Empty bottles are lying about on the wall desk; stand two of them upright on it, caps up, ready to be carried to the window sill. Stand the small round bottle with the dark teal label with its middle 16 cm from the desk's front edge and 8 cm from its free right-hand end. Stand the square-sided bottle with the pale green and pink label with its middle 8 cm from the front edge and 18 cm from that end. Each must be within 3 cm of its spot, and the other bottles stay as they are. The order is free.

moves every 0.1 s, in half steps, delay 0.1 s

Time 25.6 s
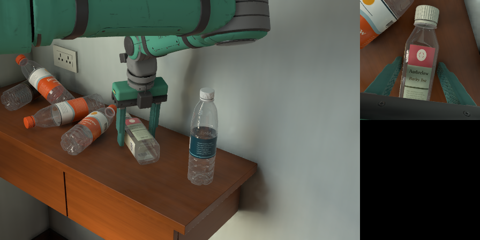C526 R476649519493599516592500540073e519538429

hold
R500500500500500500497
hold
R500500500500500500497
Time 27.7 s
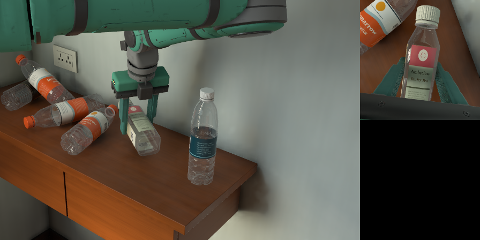C526 R476639518492597525592498538057e523532421

R501482494518502504500
R502478490525504506500
R501476488531506507500
R501474486535506510500
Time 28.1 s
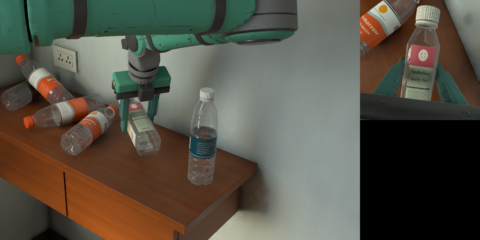C526 R476636516490593536593496536057e527534412

R501474484535504510500
R502476480535504510500
R503476478535504510500
R503478476535504510500
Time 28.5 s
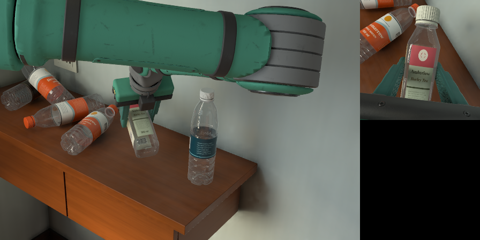C526 R477630513486579559595494531057e530545389

R503478476534502512500e478580385
R504478474536502512500e469576389
R504480472536502512500e458578391
R504482470534502512500e445584394
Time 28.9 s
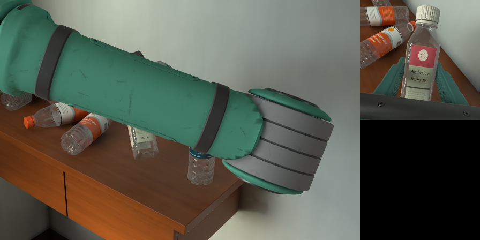C526 R478625507482559578596494527057e526563364

R504484470534500512500e437580402
R504484470534500512500
R508486471534500512500
R506490471534498512500
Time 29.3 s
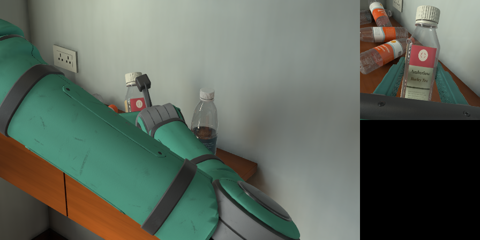C526 R479621500478535591597495525057e514579342

R507490469534498512500
R507490469534498514500
R507494469534498514500
R509500467534496512500
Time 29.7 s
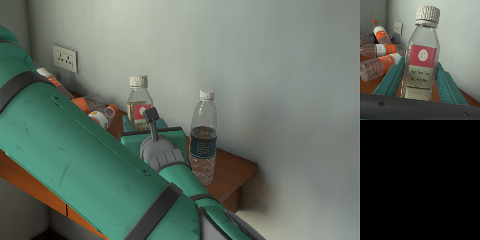C526 R480619494475508597597498525057e509580335

R510504465532496511500
R506516473521496509500
R502526482509498504500e489520504
R502526492504500501500
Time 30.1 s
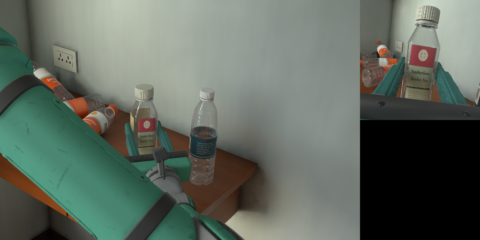C526 R482621486473485595596500527057e508583335

R500520498
hold
hold
R502502500498500500540
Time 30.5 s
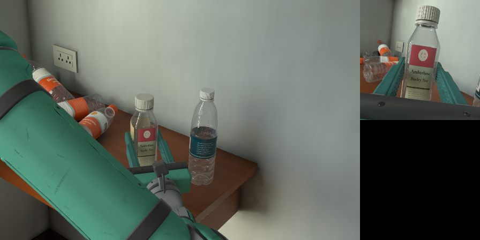C526 R482625485473483595596500527057e506586336

R502502500500500500540
R500502500500500500534
hold
R501500496
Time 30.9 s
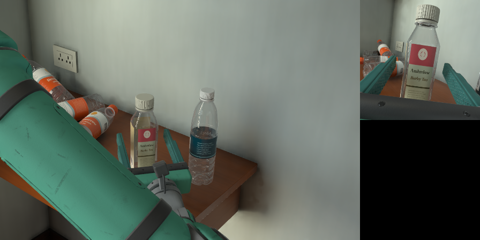C526 R482625485473483595596500527099e506586336

R508502473
R516506446
R523504421
R526498409e494452443
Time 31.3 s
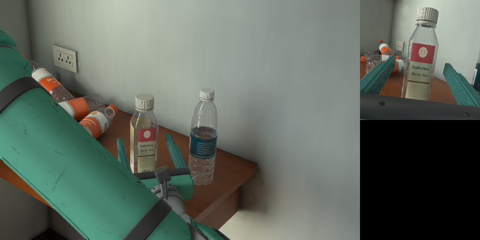C526 R484626479473483595596500527100e506583332

R525490413e492452445
R520484427e494456454
R514486446
R510488465
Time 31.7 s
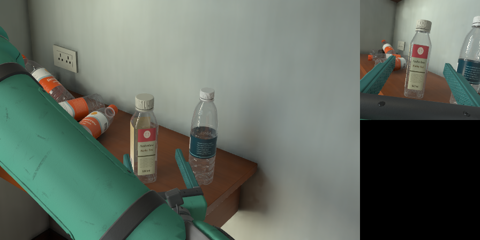C526 R489625462474484595596500527100e505572320

R506494483
hold
hold
hold
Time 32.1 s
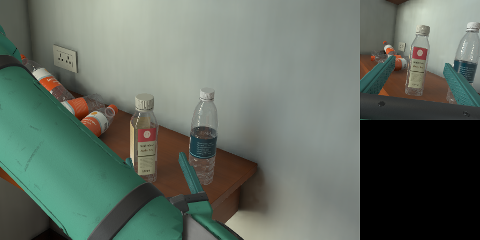C526 R491623456473483595596500527100e504569317

hold
hold
hold
hold
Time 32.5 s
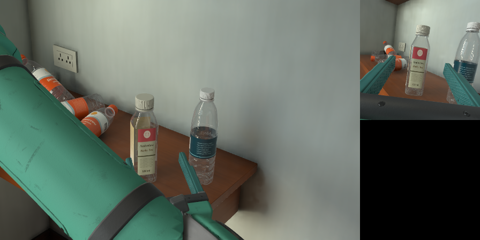C526 R491623456473483595596500527100e504569317

hold
hold
hold
hold
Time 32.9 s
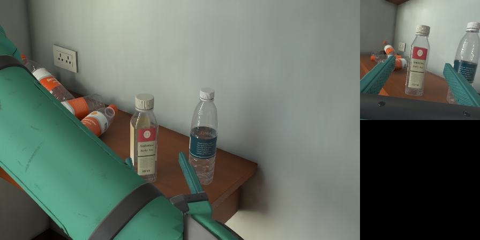C526 R491623456473483595596500527100e504569317

done
